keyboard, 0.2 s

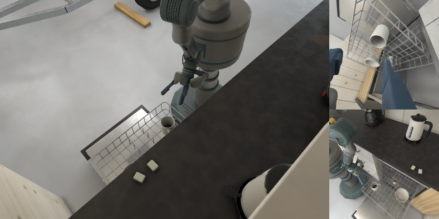R 20 996 701, -29 76 -58, 90 3 -43, 90. Camera 1738, -5 83 55, 100 6 0

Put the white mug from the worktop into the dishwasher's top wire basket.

> s1
